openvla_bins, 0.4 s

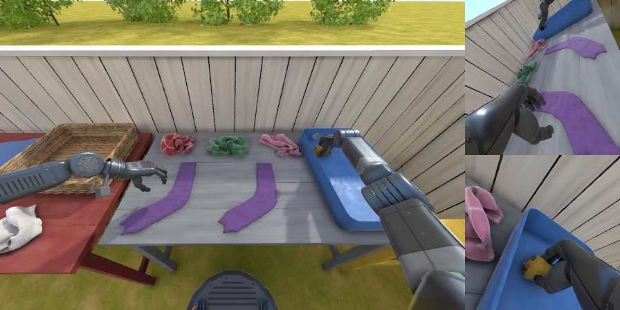R 475 -24 829, 7 63 77, 24 -76 60, 13, tips 14 29 124, 21 58 125, 4 57 126, -12 51 122, -27 53 109. L -295 115 594, 7 66 75, -81 48 -34, 45, tips 15 -17 124, 21 -76 125, 4 -77 126, -12 -77 121, -28 -80 109. Base. Head 0 43. Camera 1386, 0 -70 -71

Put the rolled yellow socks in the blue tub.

129 127 128 128 128 128 29 128 126 129 128 131 129 128 130 129 128 131 128 127 131 129 128 128 128 128 128 128 119 128 128 128 128 128 128 128 128 128 128 128 128 128 128 128 128 128 128 128 128
